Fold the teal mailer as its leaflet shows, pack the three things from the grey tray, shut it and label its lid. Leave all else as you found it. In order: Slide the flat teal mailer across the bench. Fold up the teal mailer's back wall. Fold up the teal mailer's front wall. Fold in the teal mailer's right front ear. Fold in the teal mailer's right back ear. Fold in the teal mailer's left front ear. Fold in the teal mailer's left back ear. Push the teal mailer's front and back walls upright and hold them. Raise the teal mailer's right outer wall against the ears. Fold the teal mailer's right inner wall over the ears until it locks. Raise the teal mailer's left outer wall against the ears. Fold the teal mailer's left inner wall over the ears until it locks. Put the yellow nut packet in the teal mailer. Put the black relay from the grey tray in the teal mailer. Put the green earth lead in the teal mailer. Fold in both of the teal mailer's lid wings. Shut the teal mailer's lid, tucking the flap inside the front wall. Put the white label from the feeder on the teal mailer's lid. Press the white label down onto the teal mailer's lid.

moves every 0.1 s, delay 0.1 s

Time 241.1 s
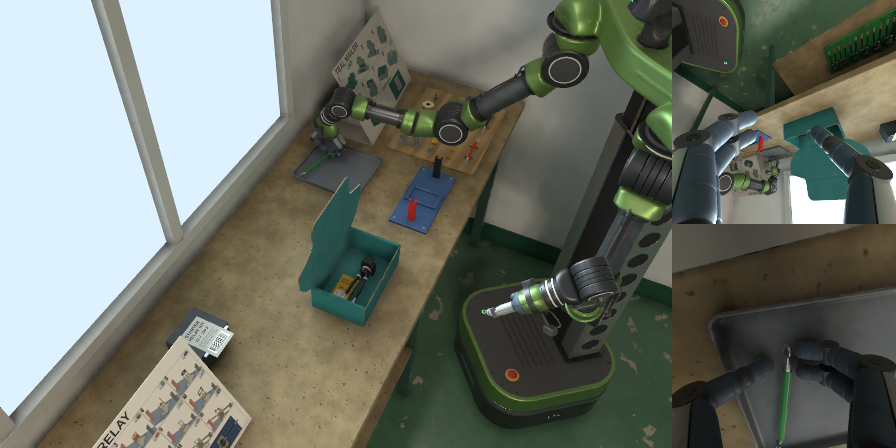C548 R494860655508600495585490449019t500483627i512519631m488518630e587806627 L594801458469585542412491454059t500538646i512463646m488462647e655827480

Rt500503502i500495500
Rt500503502i500495500m500495500
Rt500502502i500495500m500495500
Rt500502502i500495500m500495500
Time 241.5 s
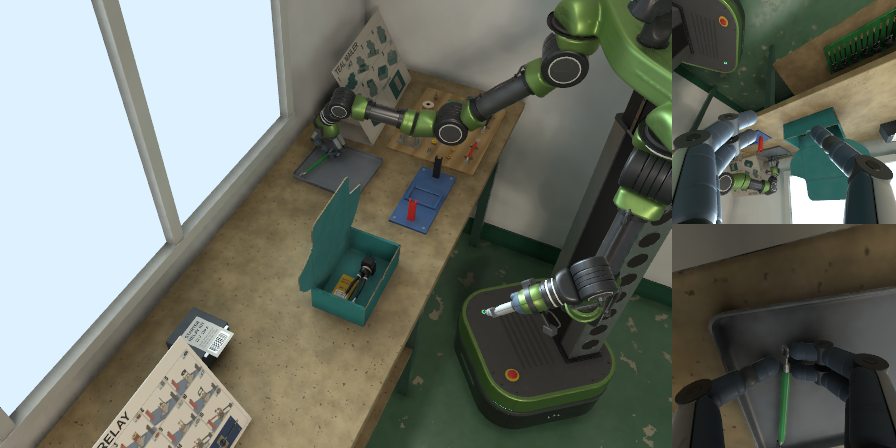C548 R493860655509599495585490449009t500487627i512513631m488513630e587806627 L594801458469585542412491454059t500538646i512463646m488462647e655827479

Rt500502502i500495500m500495500
Rt500497503i500495500m500501500
Rt500498501i500499499m500499499
Rt500502500i500497498m500496498
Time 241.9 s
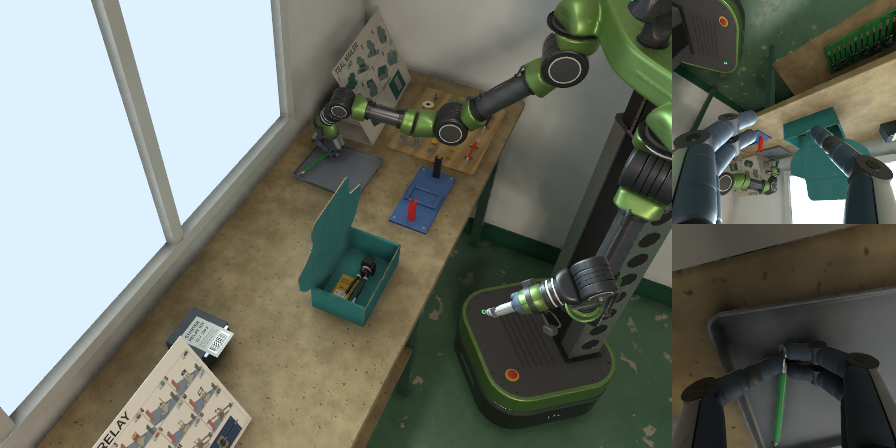C548 R494860655509599495585490449002t500490627i512509631m488510631e587806627 L594801458469585542412491454059t500538646i512463646m488462647e655827479

Rt500506497i500496496m500493496
Rt500507497i500495496m500493496
Ri500495497
Rm500493497
